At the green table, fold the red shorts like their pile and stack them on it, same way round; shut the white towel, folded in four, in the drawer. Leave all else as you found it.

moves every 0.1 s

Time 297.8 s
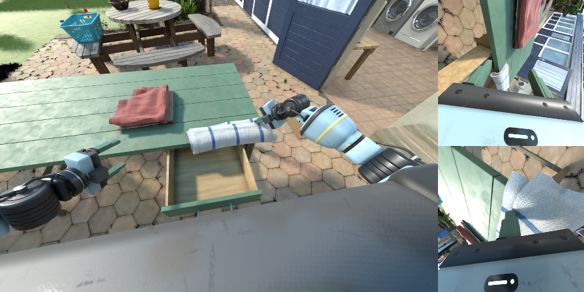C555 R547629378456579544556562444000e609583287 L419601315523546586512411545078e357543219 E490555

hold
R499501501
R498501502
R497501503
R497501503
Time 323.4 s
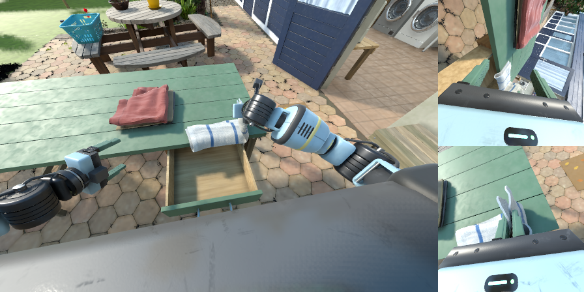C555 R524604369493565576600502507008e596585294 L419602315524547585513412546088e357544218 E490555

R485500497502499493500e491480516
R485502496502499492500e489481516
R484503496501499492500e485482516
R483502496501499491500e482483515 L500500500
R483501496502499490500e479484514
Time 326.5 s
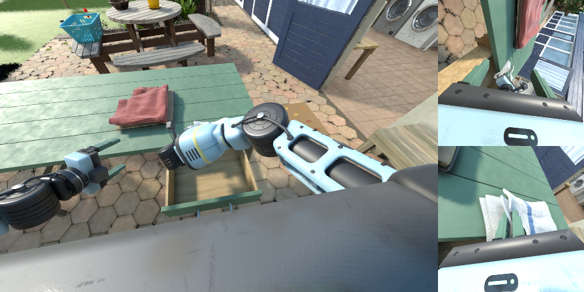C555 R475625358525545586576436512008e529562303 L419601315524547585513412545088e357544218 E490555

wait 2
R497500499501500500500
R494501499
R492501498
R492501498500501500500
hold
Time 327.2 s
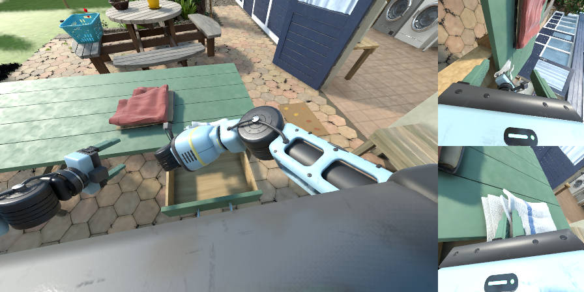C555 R472626358525545586576436511008e526563301 L419601315524547585513412545088e357544218 E490555

hold
R500500500
hold
R499500500500500500514
R499499500
R499498500500499500519
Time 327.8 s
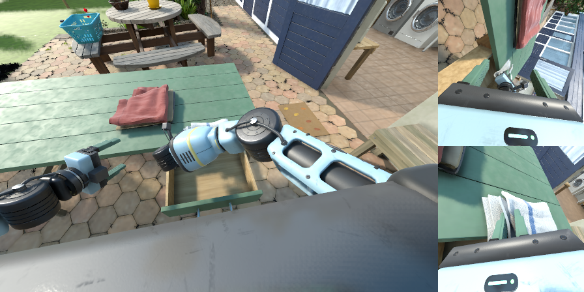C555 R472626357525545586576436511022e525563301 L419601315524547585513412545088e357544218 E490555

R499497500
R499498499500500500503
R498497495
R497495491
R496493488
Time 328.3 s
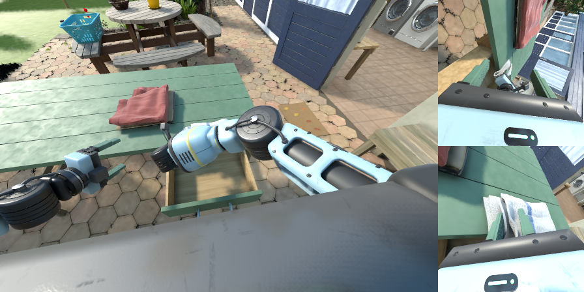C555 R471624355525545586576436511031e525562302 L419601315524547585513412545088e357544218 E490555

R495491486
R494490484
R494489482
R496486480
R497484481
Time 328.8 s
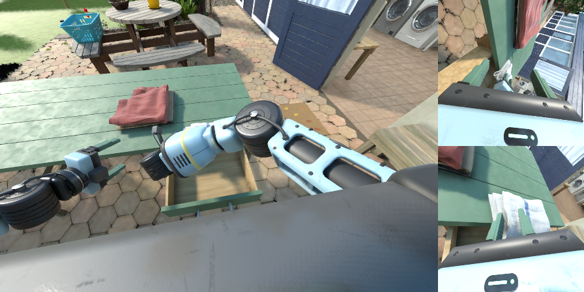C555 R468618346525545586576436511031e524559302 L419601315524547585513412545088e357544218 E490555

R499490489
R500497496
hold
hold
hold
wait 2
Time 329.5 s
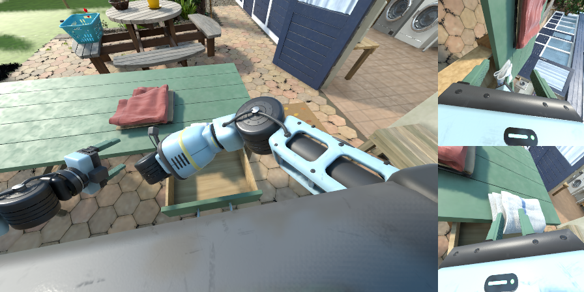C555 R468615343525545586576436511031e524557302 L419601315524547585513412545088e357544218 E490555

R505493498499500504500
R510486496498501508503e517483512
R514482496497501510500e519475514
R515483496496501511500e520472513
R516483496496502511500e522472512
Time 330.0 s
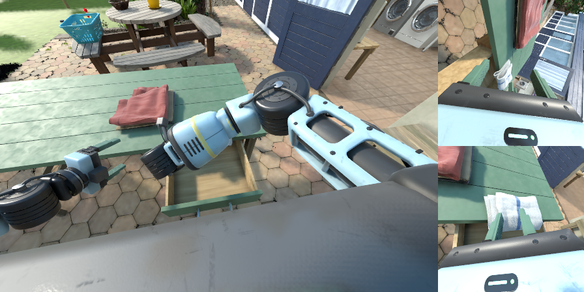C555 R474607341518552583586450513034e532548308 L419601315524547585513412545088e357544218 E490555

R517483496497502512505e524474510
R518485496497502513500e529481510
R520486498497502514500
R522489498497504514500
R522489499498505514500
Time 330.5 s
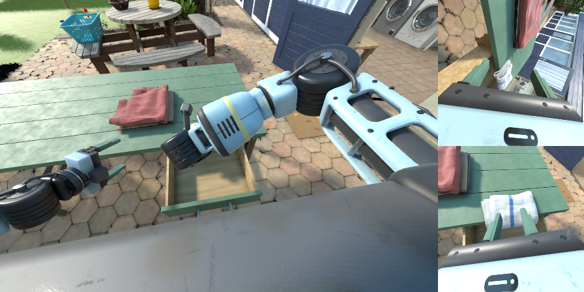C555 R485599339507560580596475510039e549539313 L419602315524547585513412545088e357544218 E490555

R523490500499505515500
R525490501499506516504
R526490501499506516500
R527491501499506516500e541499499
R529491501499506516500e544499497
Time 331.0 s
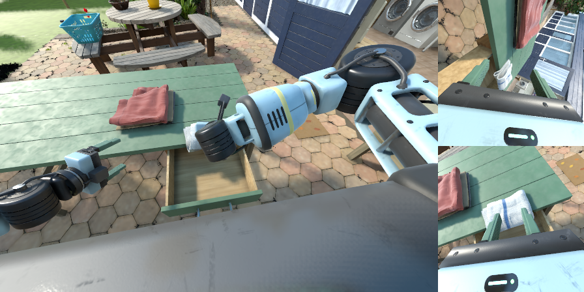C555 R499594340497562579600506499043e571539314 L419602316524547585513412545088e357544218 E490555

R529491502499506516503e546502494
R529493503499506517500e547504491
R530493503499506518500e548505487
R531496502499506517500e548507484
R531495503499506517503e547507480
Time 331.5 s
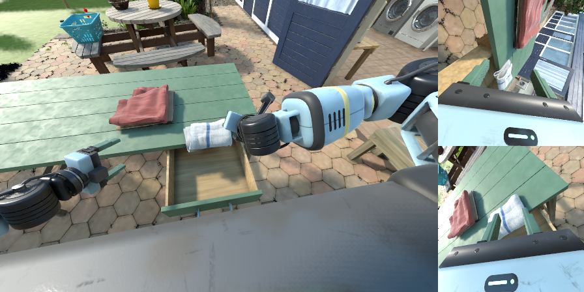C555 R516590341486560579592538488049e597541308 L419601315524547585513412545088e357544218 E490555

R530496503499506517500e545507477
R530498503499506517500e544507474
R530499503498506516500e540506472
R530500502496507515500
R531500502495507514500
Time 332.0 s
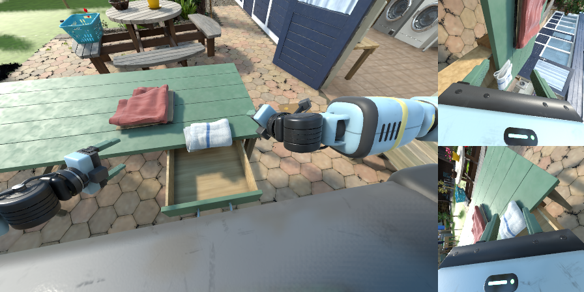C555 R533589342477558578574563475049e620544293 L419601315524547585513412545088e357544218 E490555

R530501503495507514503
R529501503495507514500
R528500503495507513503
R527500503495506513500
R526500503495506513500
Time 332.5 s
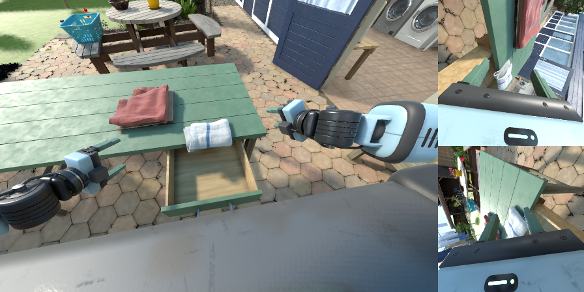C555 R549589344472558576551576460053e635545275 L419601315524547585513412545088e357544218 E490555

R526500503496506512500
R525500502496505511500
R523500503496505510503
R522501503496505509500
R520501502497504509500
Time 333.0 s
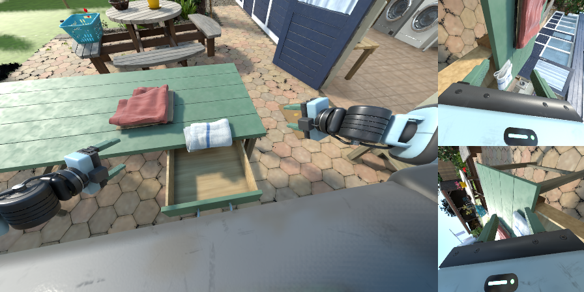C555 R562589345467558575531581450056e642544261 L419601315524547585513412545088e357544218 E490555

R518500502497504508500
R510500501498503505500
R503500501
hold
hold
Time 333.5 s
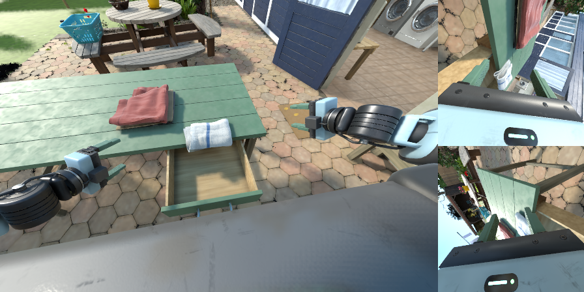C555 R566589346466557575524582448056e644543256 L419601315524547585513412545088e357544218 E490555

L508501501501498500500
L516503501502497500500
R500500500 L520504501502497500500
L520504502502497500503e505504527
L521505502502496500500
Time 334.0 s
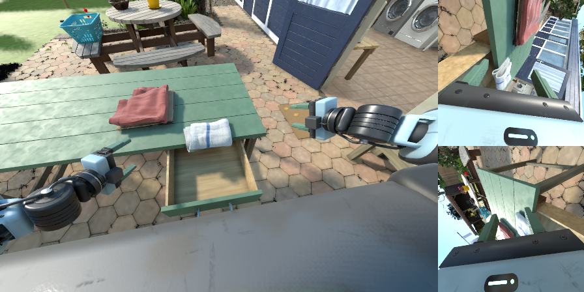C555 R566589346466557575524582448056e644543256 L428603316519544588510410543091e359547228 E490555

L523506503502496500500
L524507503503496499500
L525507504503496499500
L526507504503496500500
L527508505503495500500e521518537
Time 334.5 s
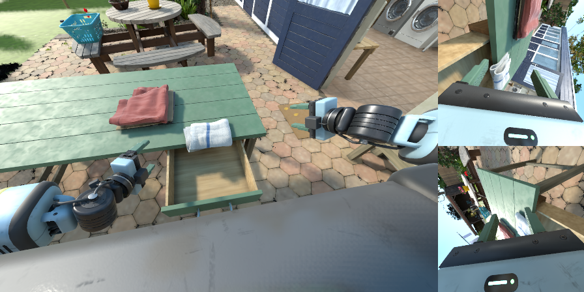C555 R566589346466557575524582448056e644543256 L442607318512539591506408539091e366555246 E490555

L527509506503495500500e524519536
L527510506503495500503e526522532
L528510506503495499500e529524529
L529510506503495499500e531524527
L529511507504495500500e533524525
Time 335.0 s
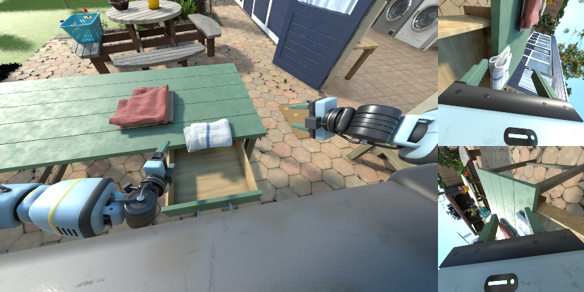C555 R566589346466557575524582448056e644543256 L458613322504533594501406533094e381567263 E490555

L529512507504495500500
L530512508503495500500
L531514509502495500500
L531516510502495500500e541522515
L532517511503495501500e543520513
